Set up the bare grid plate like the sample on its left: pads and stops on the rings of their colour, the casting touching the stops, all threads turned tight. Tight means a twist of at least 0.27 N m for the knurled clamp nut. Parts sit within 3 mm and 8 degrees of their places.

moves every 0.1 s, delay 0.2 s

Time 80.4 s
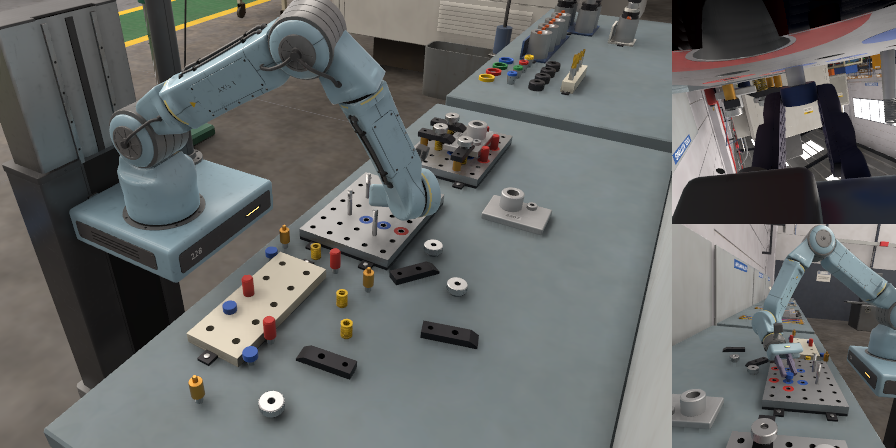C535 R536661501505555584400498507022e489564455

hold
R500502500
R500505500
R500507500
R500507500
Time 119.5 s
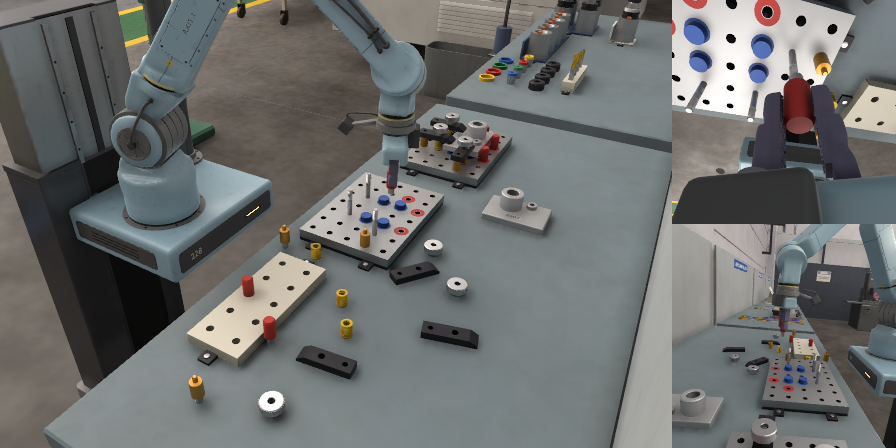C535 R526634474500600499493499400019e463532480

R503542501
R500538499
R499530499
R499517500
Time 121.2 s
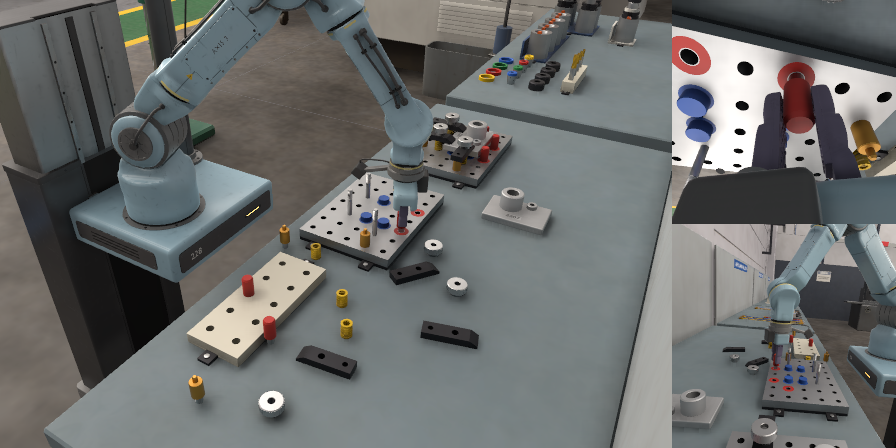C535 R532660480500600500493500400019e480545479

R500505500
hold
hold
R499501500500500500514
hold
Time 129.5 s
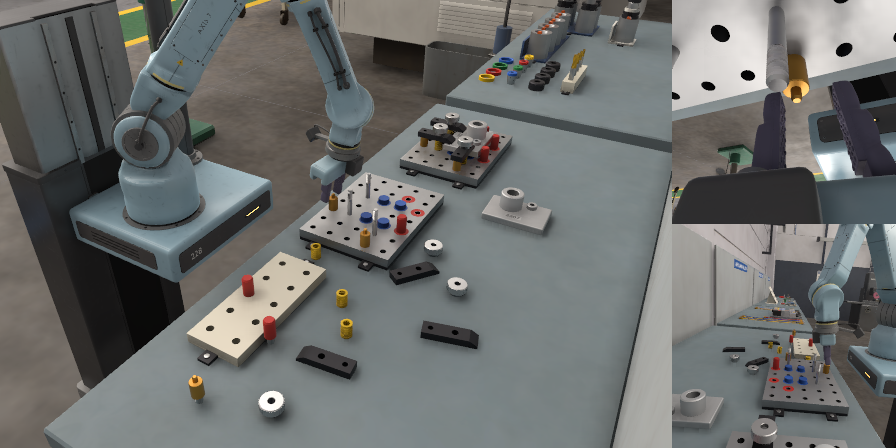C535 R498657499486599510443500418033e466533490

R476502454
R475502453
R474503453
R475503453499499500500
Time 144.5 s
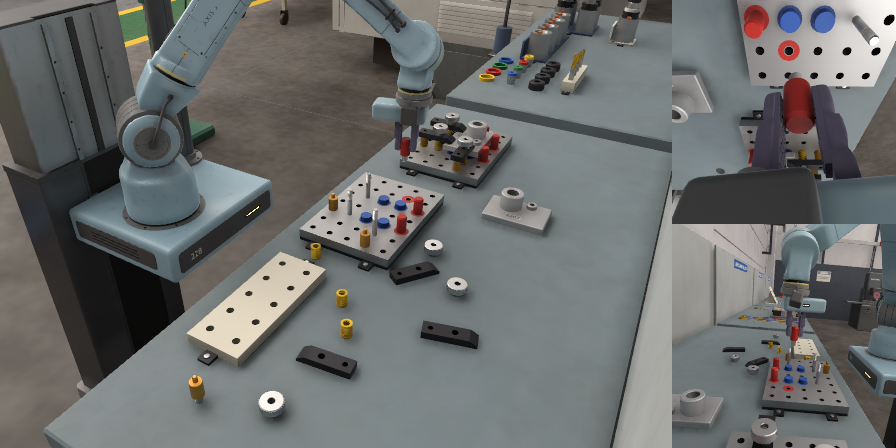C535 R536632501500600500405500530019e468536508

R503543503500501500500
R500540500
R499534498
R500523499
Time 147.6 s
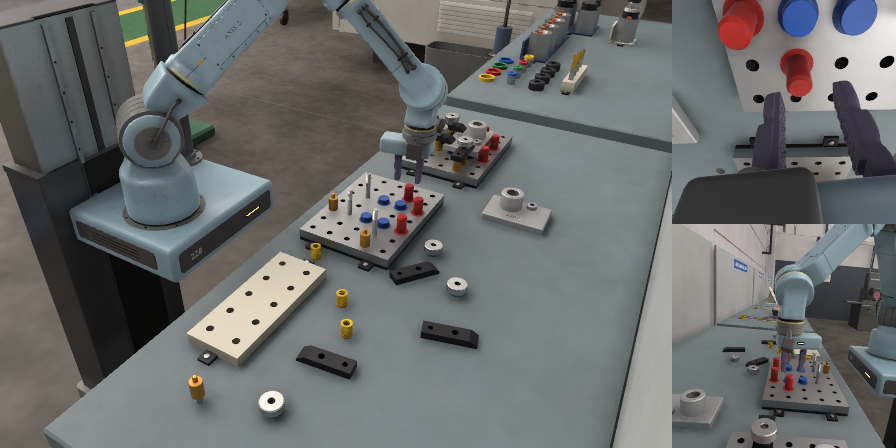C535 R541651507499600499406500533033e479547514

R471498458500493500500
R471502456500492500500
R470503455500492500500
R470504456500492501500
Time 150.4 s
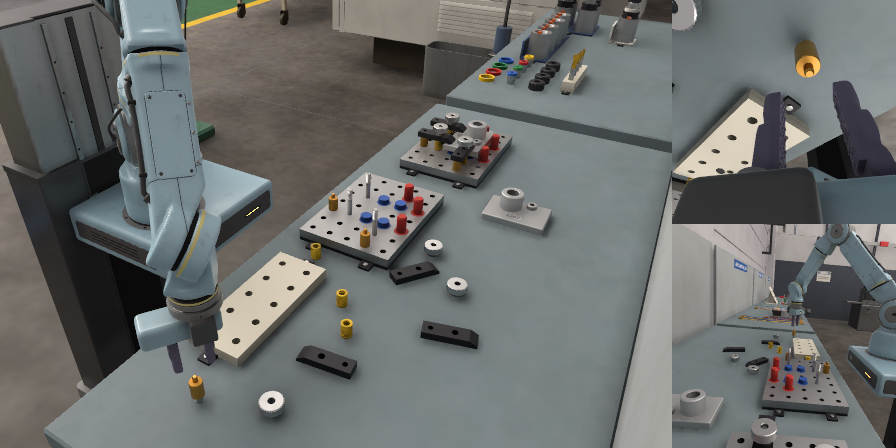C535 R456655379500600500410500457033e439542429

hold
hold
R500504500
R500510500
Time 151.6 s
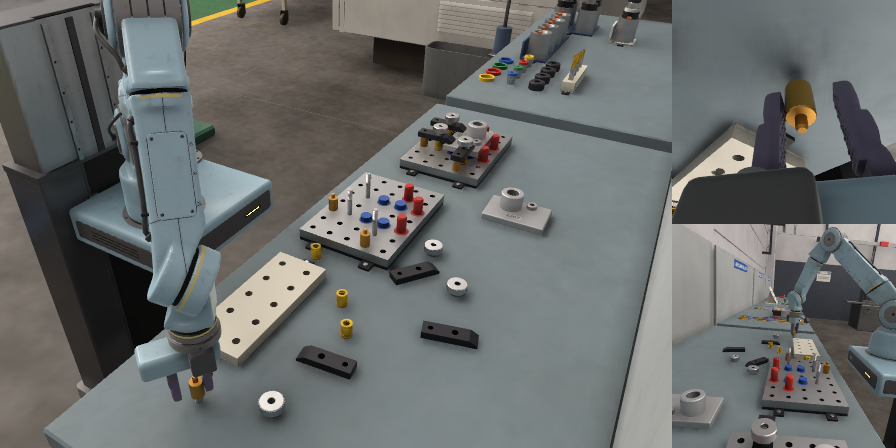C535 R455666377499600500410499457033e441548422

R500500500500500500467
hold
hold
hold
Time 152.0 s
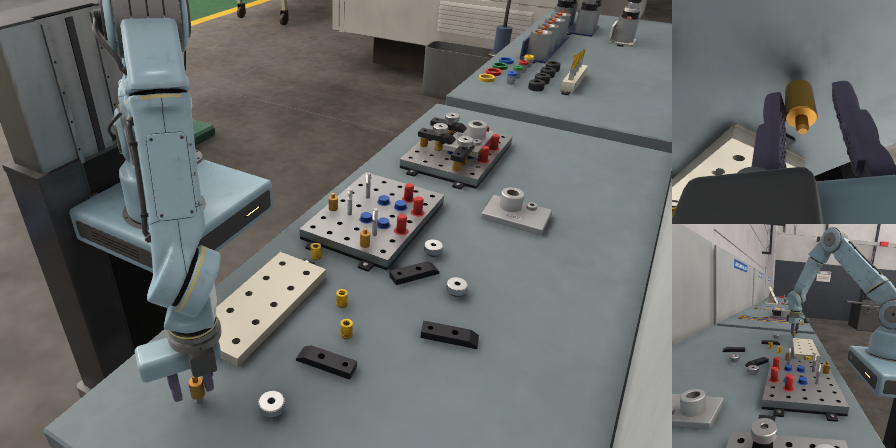C535 R455666377500600500410500457029e441548422

hold
hold
R500497500
R501483501
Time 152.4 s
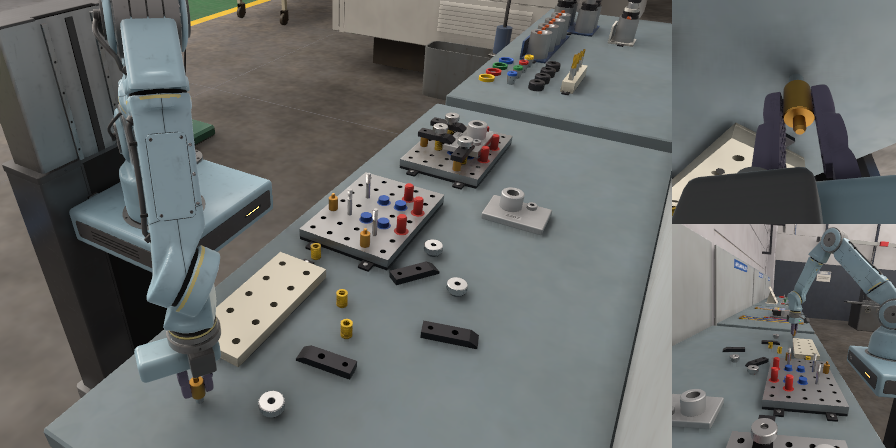C535 R455666377500600500410500457019e441548422

R502469505
R508470521
R516481538
R521490547
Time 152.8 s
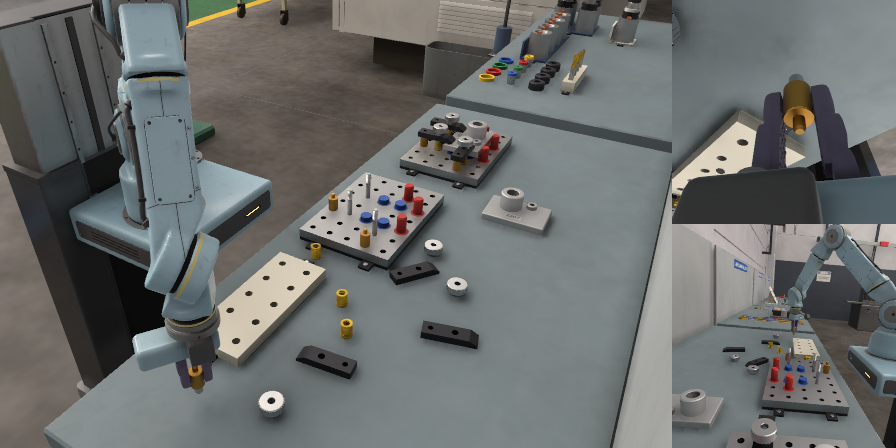C535 R455659378500600500410500457019e440544427

R521494550
R521496551
R521495551
R521495550
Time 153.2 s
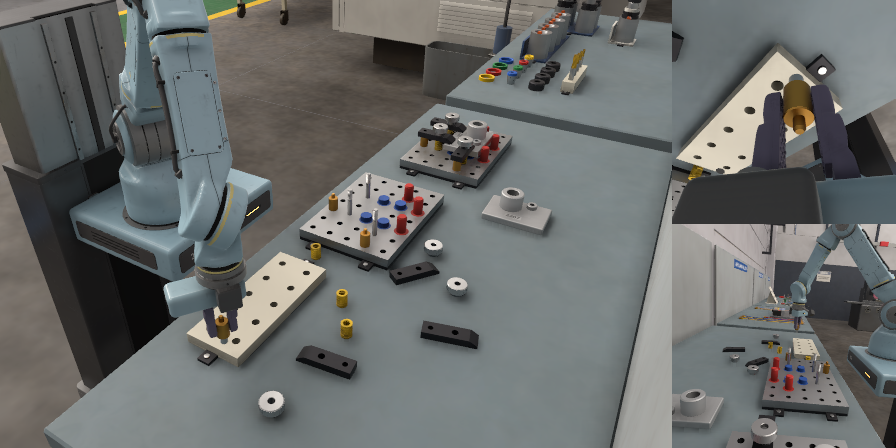C535 R463653397500600500410500457019e443535440

R521496551
R521496551
R521495551
R521495550
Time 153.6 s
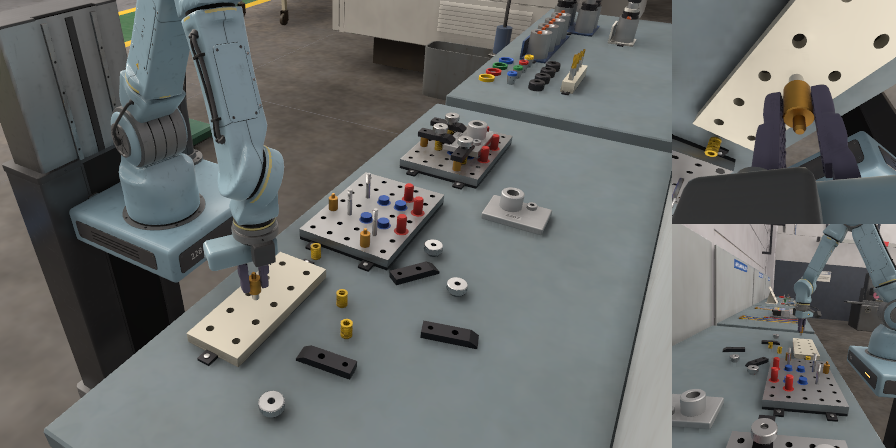C535 R471652420499600499410499457019e447530454

R521496550
R521496551
R522495551501500499500
R521495550
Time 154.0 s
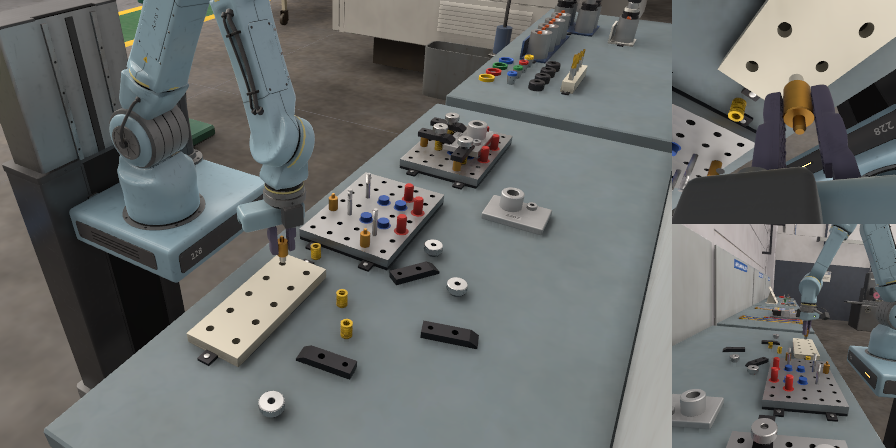C535 R480650442499600499410499457019e450527468

R521495550
R521495551
R521496551
R521496551
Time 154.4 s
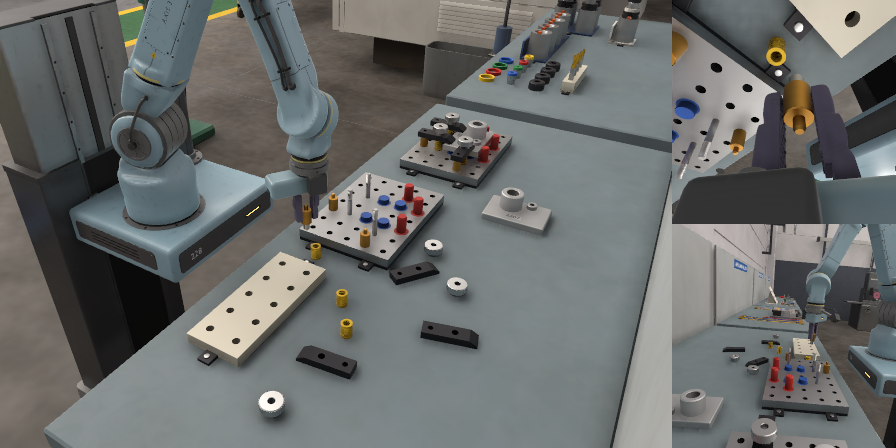C535 R489648464500600500410500457019e452525481

R521495550
R521495551
R521495551
R521496550
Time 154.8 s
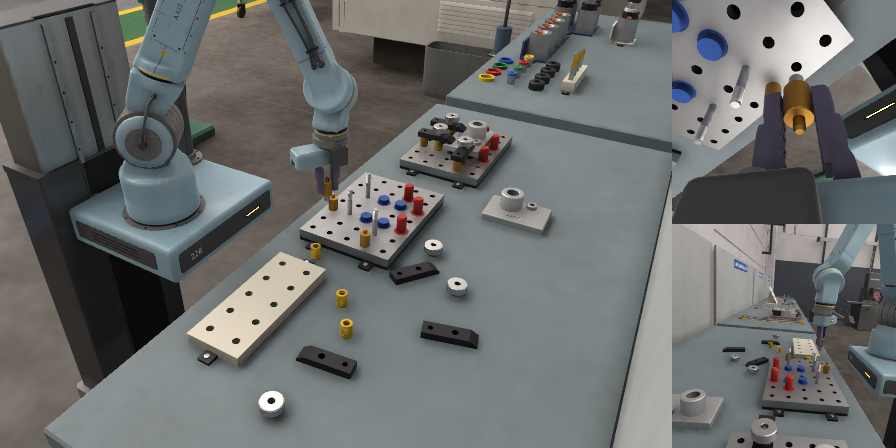C535 R498646487500600499410500457019e454526493

R520498548501499500500
R515511537
R510525524
R505531511
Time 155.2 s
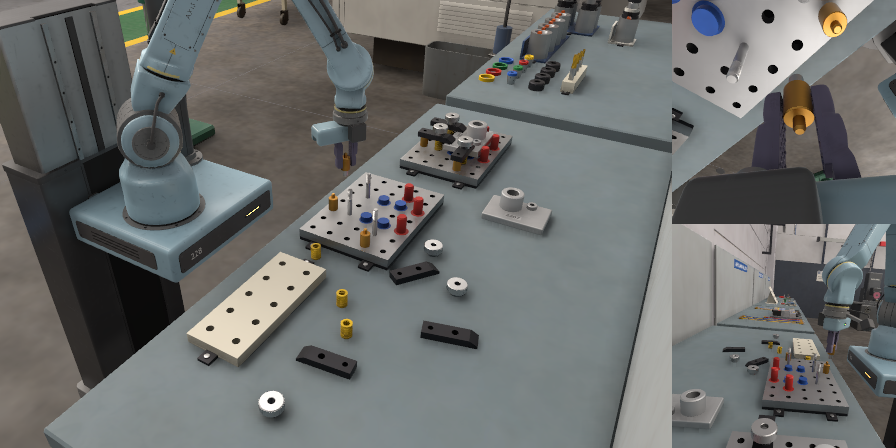C535 R507644509500600499410500457019e457528504

R501528502
R500517499
R500507499
hold
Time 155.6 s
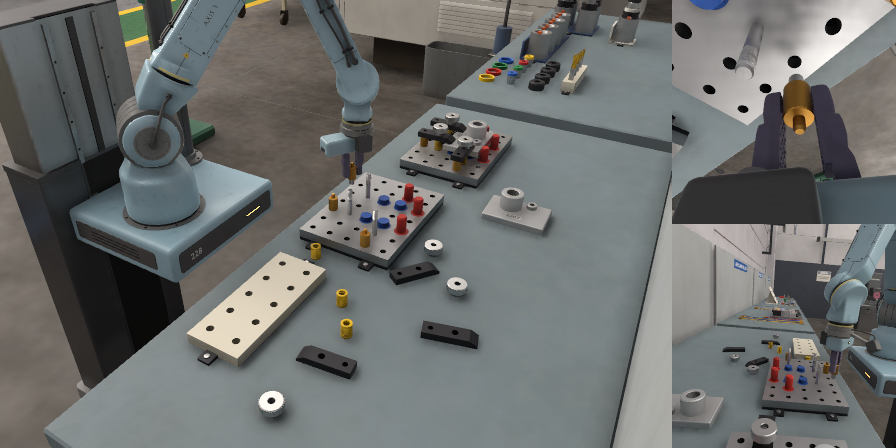C535 R509656516500600500410500457019e466535510

hold
hold
R500502500
R500504499499500500500
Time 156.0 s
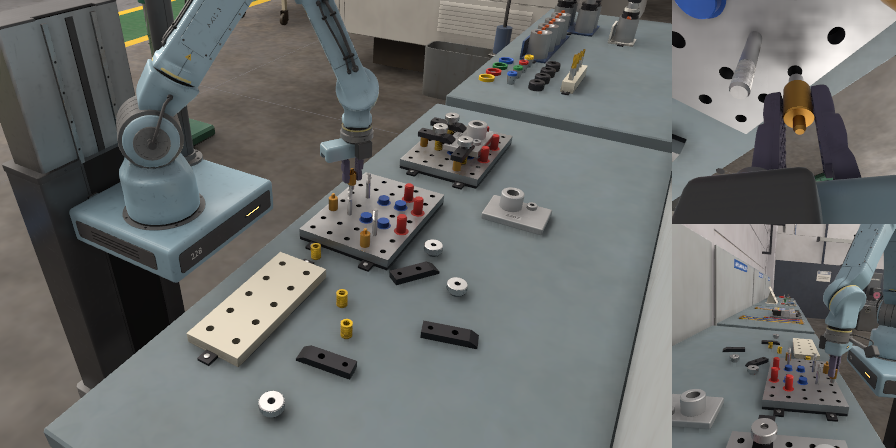C535 R509658515500600500410500456019e468536510

R500505499
R500506500
R500507500
R500507500
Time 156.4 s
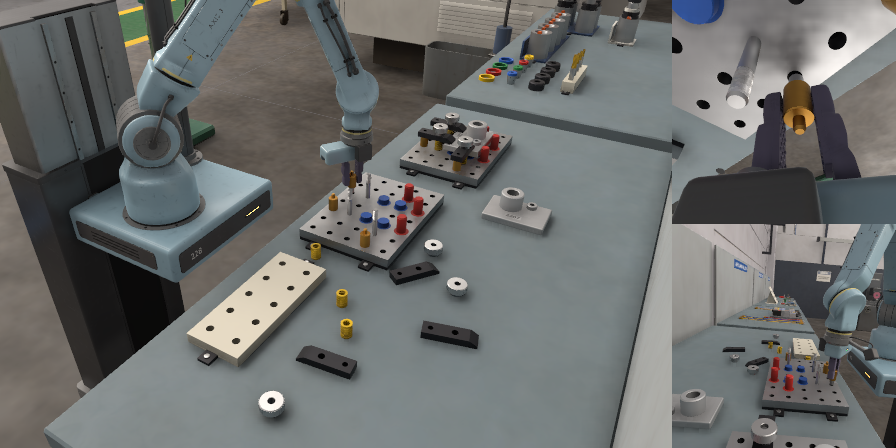C535 R509660515500600499410500456019e469537510

R500508500
R500508500
hold
hold
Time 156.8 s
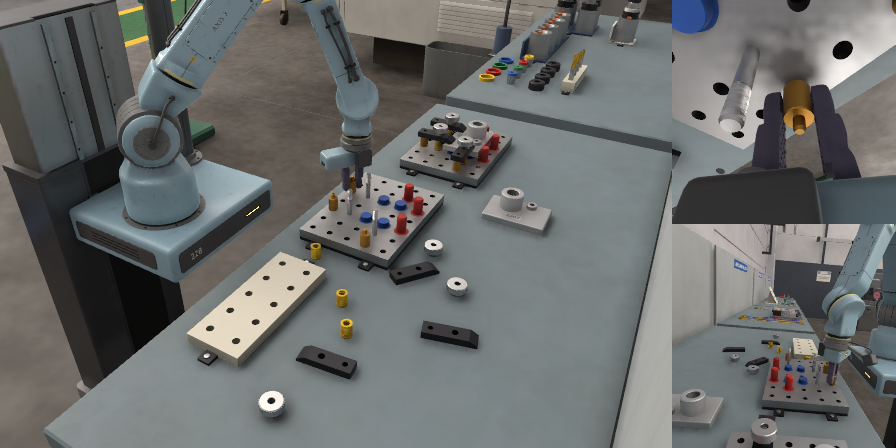C535 R509663515500600499410500456019e471539511

R500501500500500501540
R500501500500500501540
R500501500500500500540
R499500500500500500532
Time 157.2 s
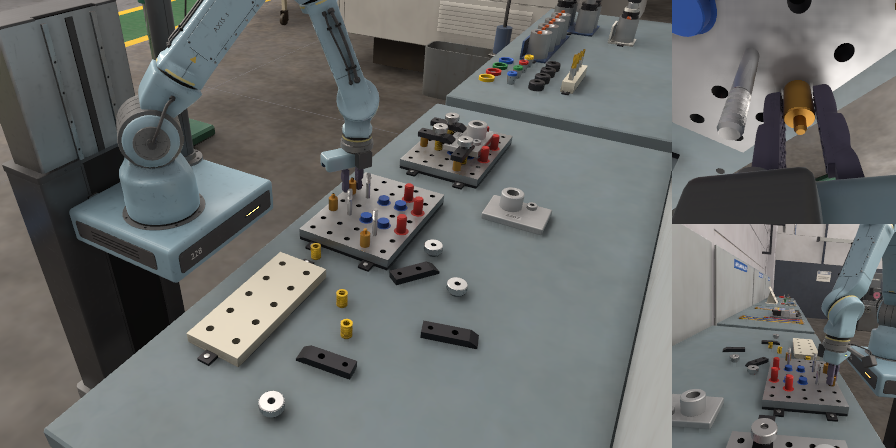C535 R509664515499600499410499456020e472540511

hold
hold
R500499500
R500489500
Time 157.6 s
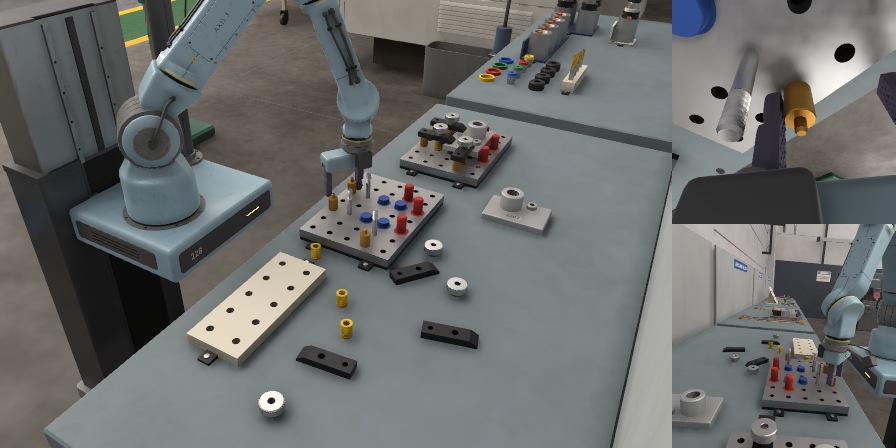C535 R509664515499600499410499456062e472540511

R501478500
R501467500
R503462500500501500500
R514465497502507500500
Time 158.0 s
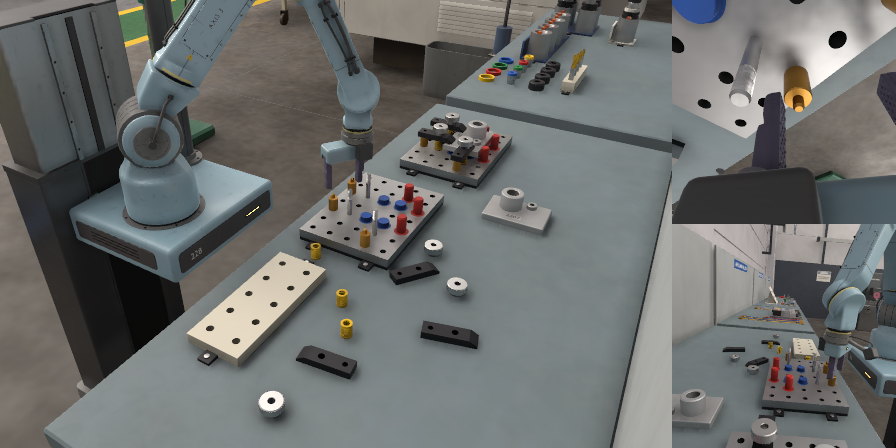C535 R509659515499600499410499456062e469537511

R529475495504513500500
R542489492505517500500
R548500491505520500500
R550506490506522501500
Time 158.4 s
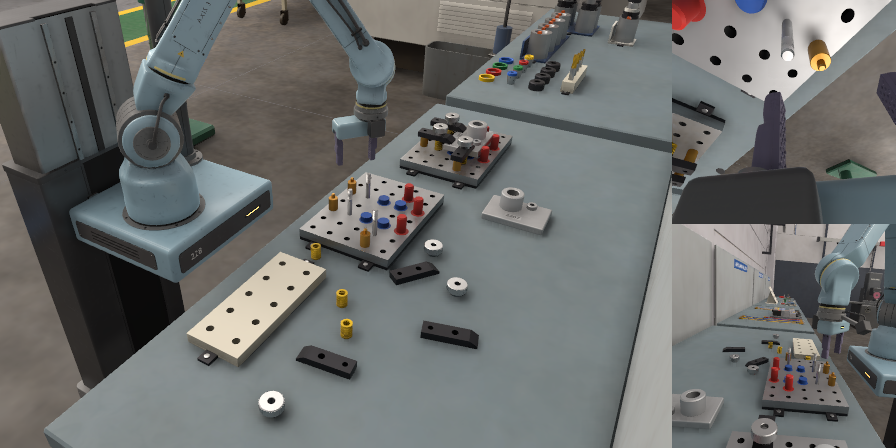C535 R518644514499600503405500469062e462532507

R550506490507522500500
R551506490507522500500
R551506490506521500500
R551506490506521499500
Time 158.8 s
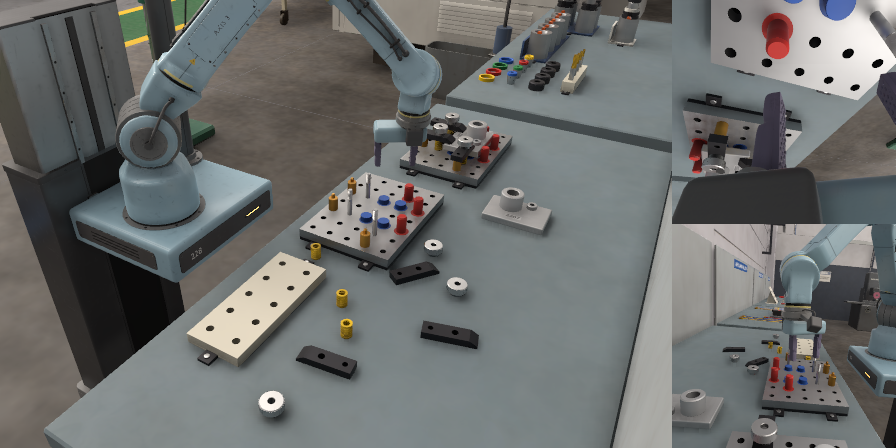C535 R540646510501599512400501502062e475541505

R551505490506522497500
R552506490505522496500
R552506490505521496500
R552506490505521496500
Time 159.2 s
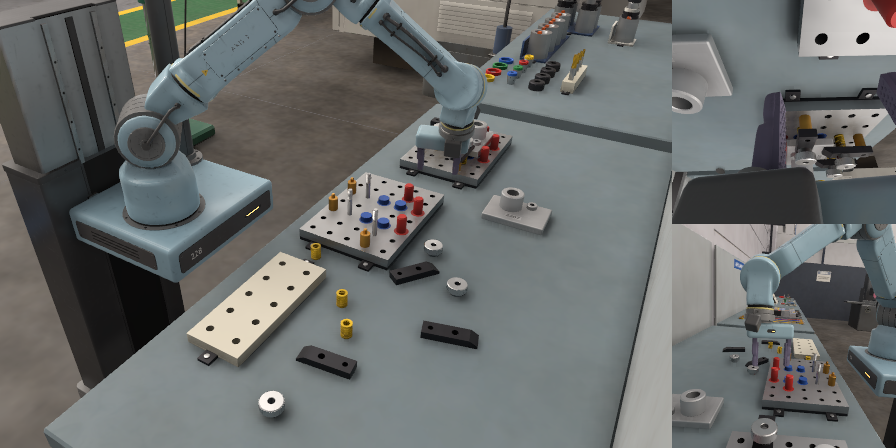C535 R560648507506598519405500530062e488554503

R551505489505521496500
R549505490505520496500
R547506490505519496500
R535510493503515497500
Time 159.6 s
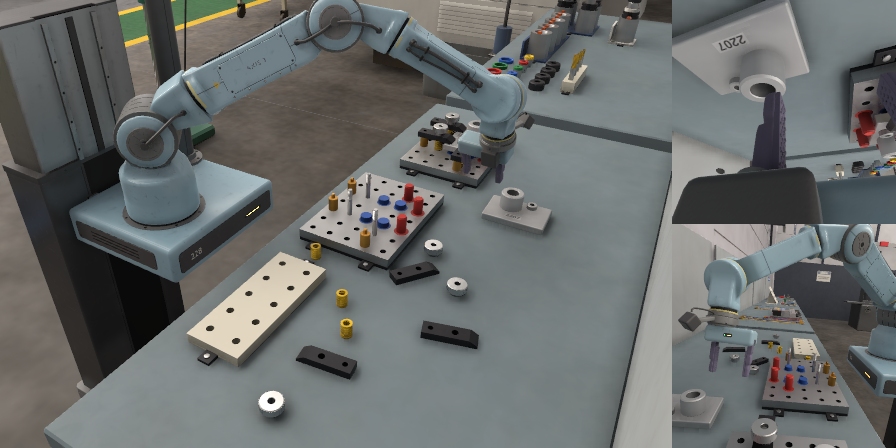C535 R585650502519596522421501562062e499570500

R521516496502509498500
R510512499501504499500
R504505499500502499500
hold
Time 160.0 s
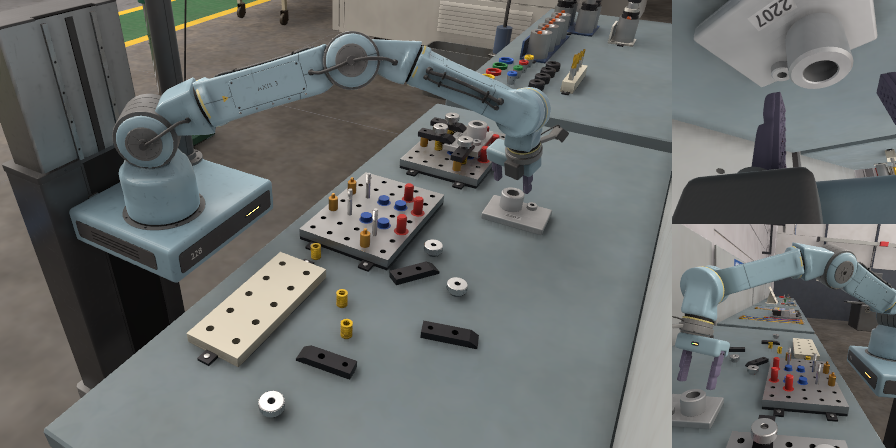C535 R598656500525594522435500576062e506586497

R500500500
hold
hold
R499502503
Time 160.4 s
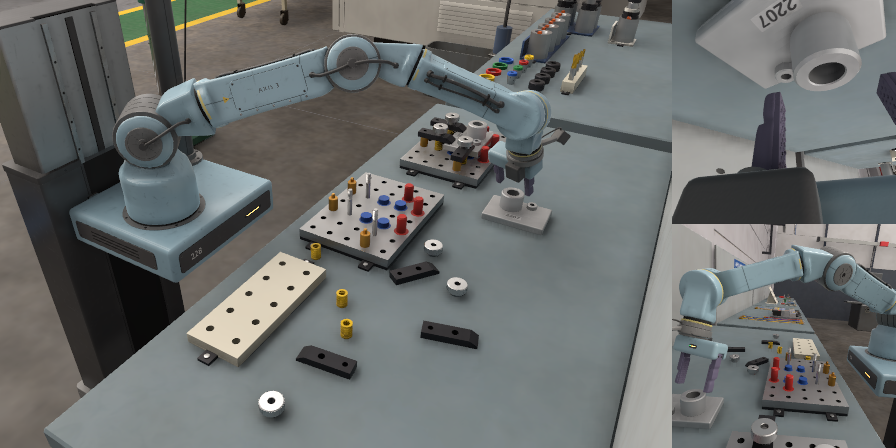C535 R599656500526594522435501576062e507587497

R499505506501499500500
R500510505
R500515501
R500517500
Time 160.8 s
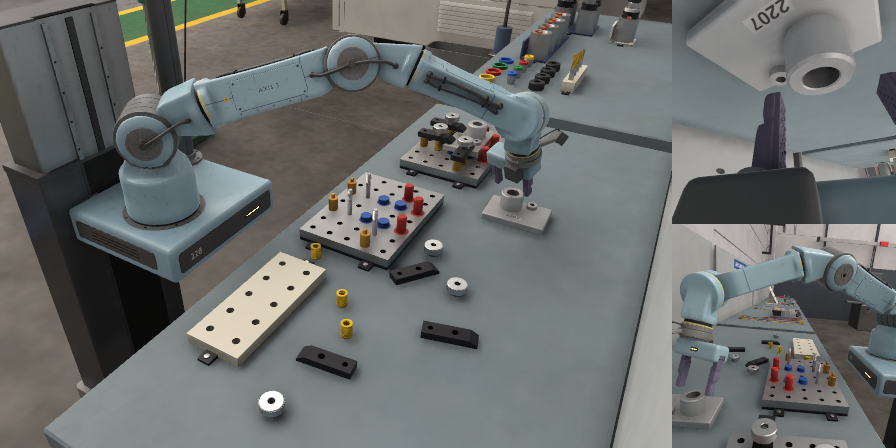C535 R599657501526594523435500576062e507587498

R499515501
R499512501
R499508501
hold
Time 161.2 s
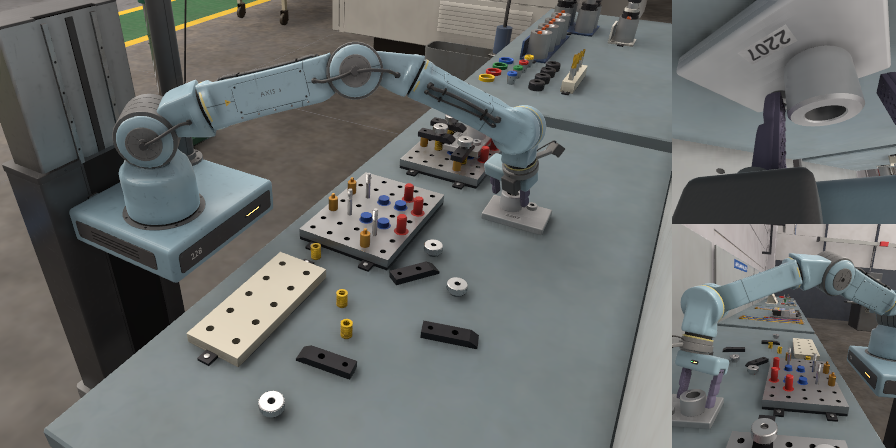C535 R598664501526594523435500576062e508591498

hold
hold
R500500500500500500460
R500500500500500500460
R500500500500500500460
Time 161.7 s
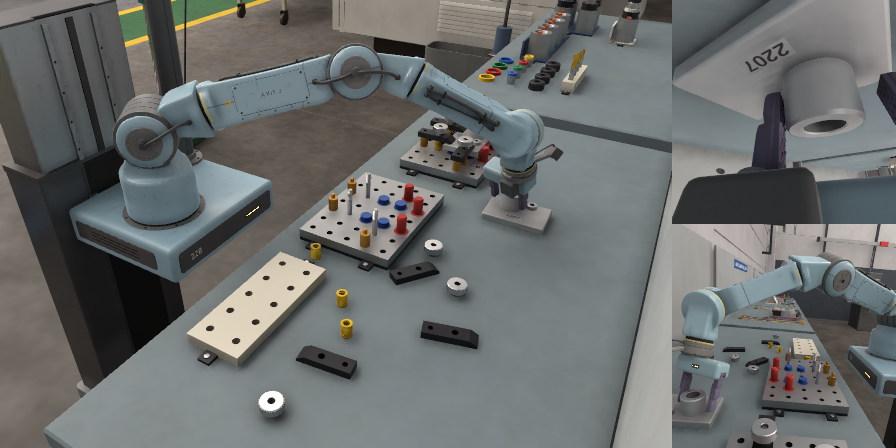C535 R598666502526594523435500576062e508591498

R500500500500500500460
R500500500500500500490
R500500500500500500490
R500491500500499500490
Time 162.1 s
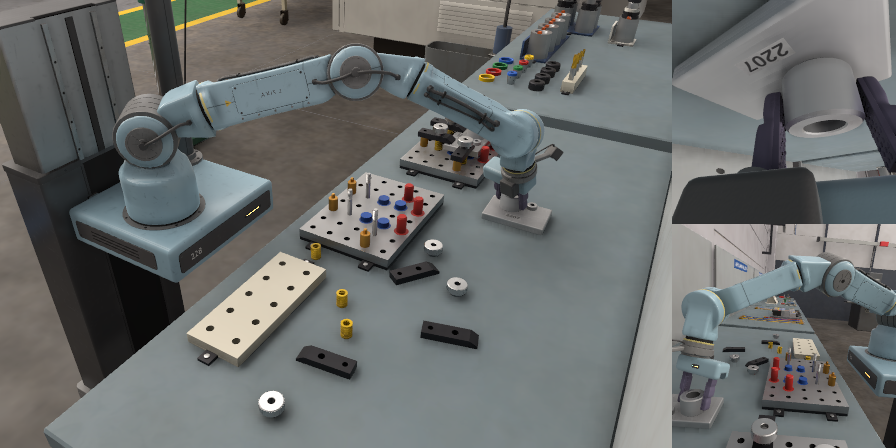C535 R598666502526594523435500576047e508591498

R499475500
R493466500500489500500
R482469500499471500500
R476480499499460500500
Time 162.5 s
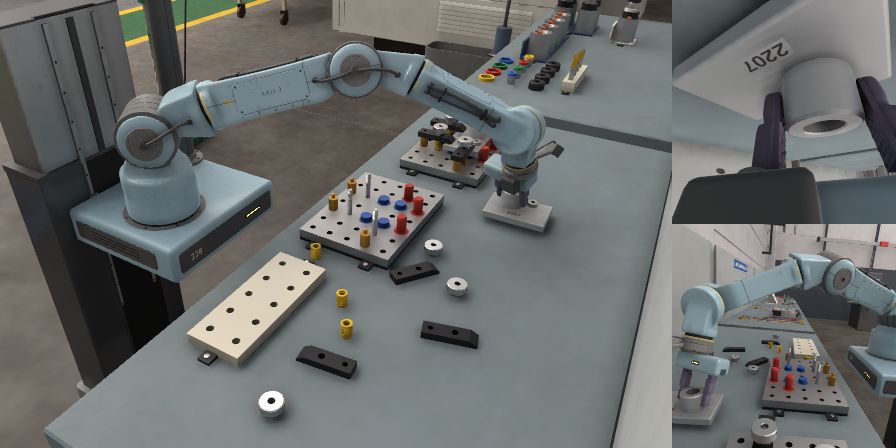C535 R598662502526594523434500575047e507589498

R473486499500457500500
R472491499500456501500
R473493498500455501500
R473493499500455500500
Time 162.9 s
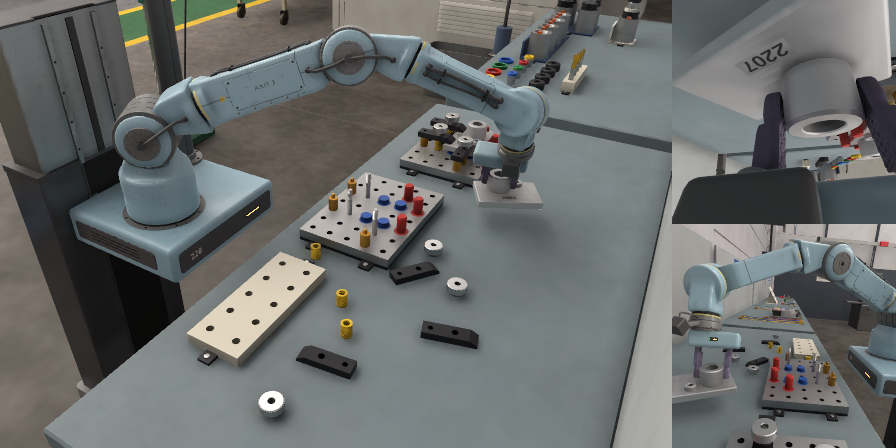C535 R589653501511594532405500531047e505581492

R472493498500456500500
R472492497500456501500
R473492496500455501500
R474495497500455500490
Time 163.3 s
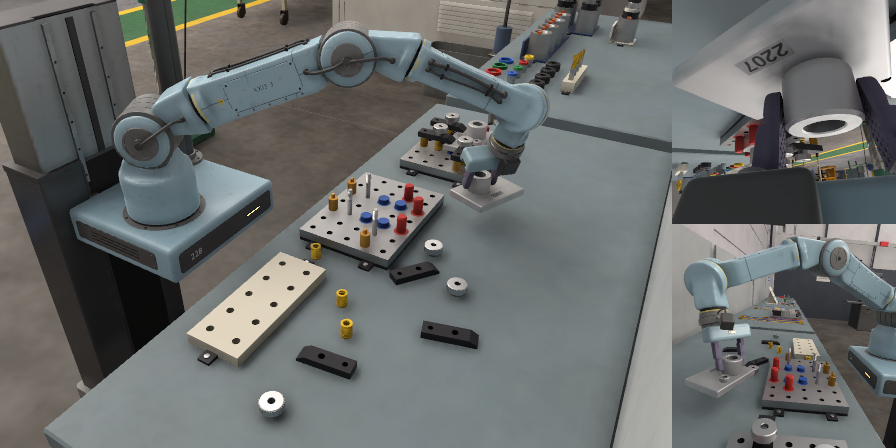C535 R577650500488594532406500465047e504579488

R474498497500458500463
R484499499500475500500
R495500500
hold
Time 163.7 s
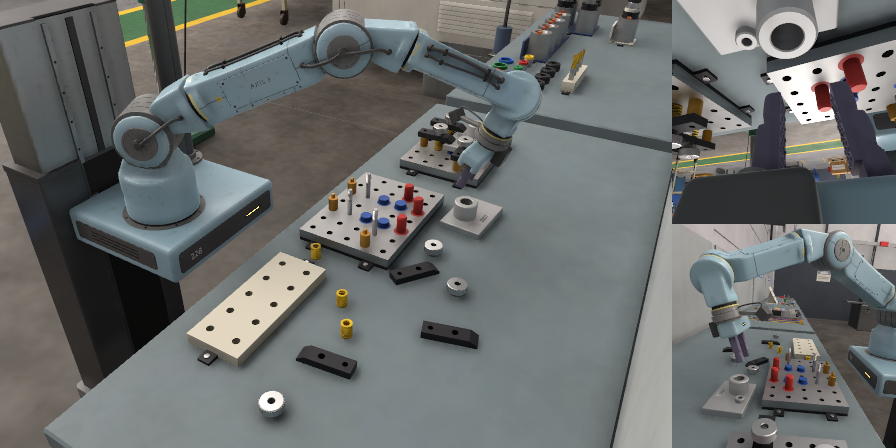C535 R567647499473594520441500419031e502575488

R501501500500501500540
R509507503500509500540
R519514507500519500540
R519520507500519500540
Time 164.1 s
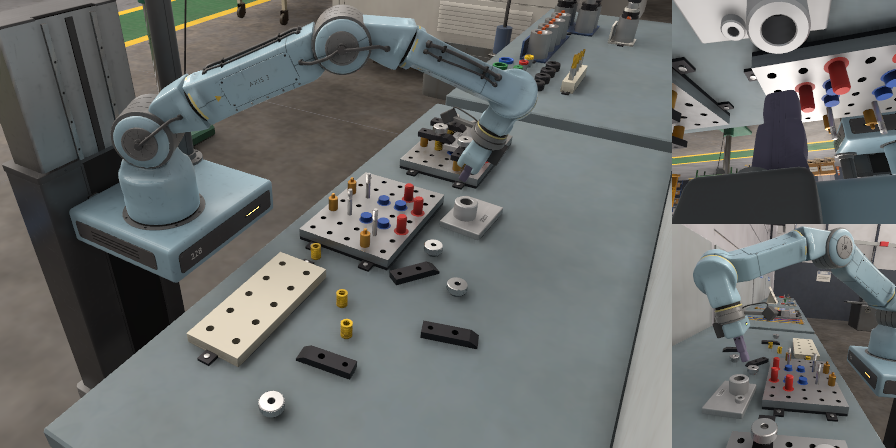C535 R564647499470594516453500412000e502574489

R513521505500512500536
R506514502500506500500
R502506500
hold
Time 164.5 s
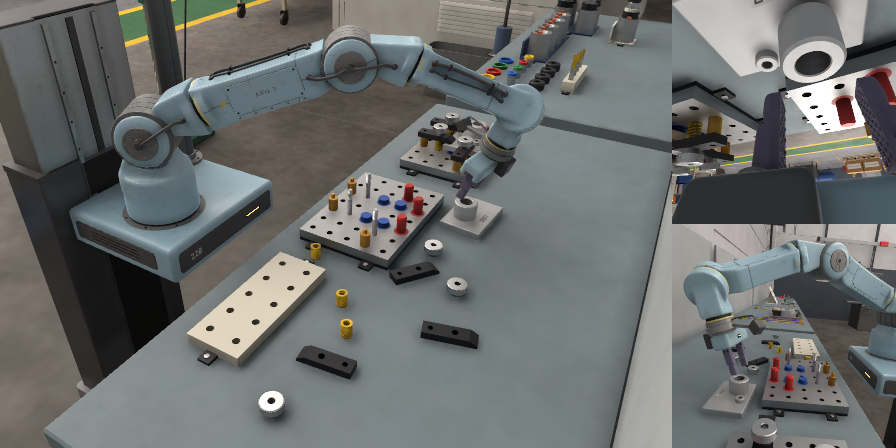C535 R571655501474594522434500425055e506583489

hold
R500505501
R499510501
R499518500501500500500
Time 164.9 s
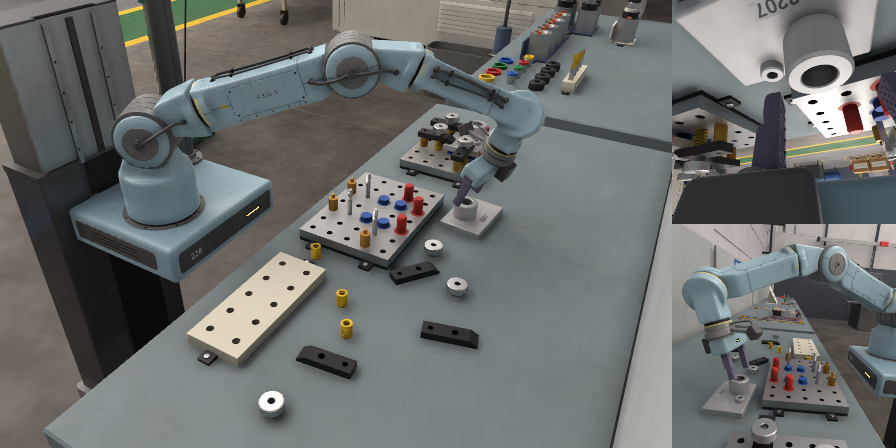C535 R572656501475594523433500426062e506585489

R499521499
R499517499
R499509499
R499503499
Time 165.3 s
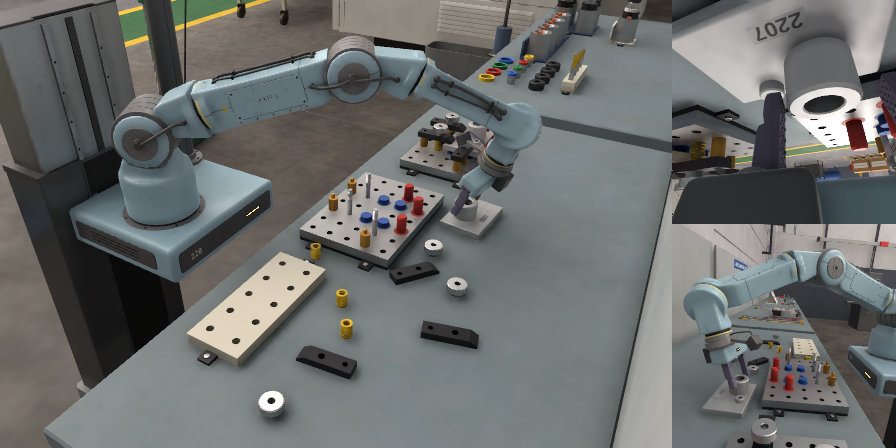C535 R571663501475594524433500426062e507587488

hold
hold
R500500500
hold
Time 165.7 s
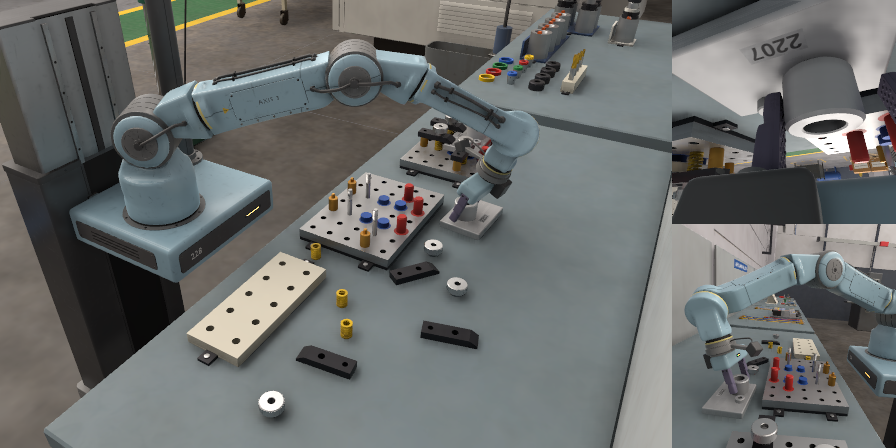C535 R571666501475594524432500426062e507588488

hold
R500501501
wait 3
R500499500500500500460
R500499500500500500460
R500500500500500500460
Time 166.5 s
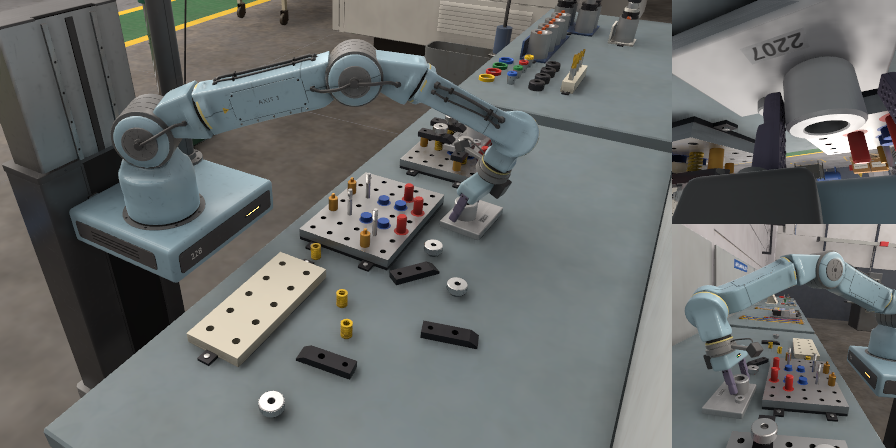C535 R571666501475594524433500426062e507588488

R500500500500500500460
R500500500500500500490
R500500500500500500490
R500498500500500499490
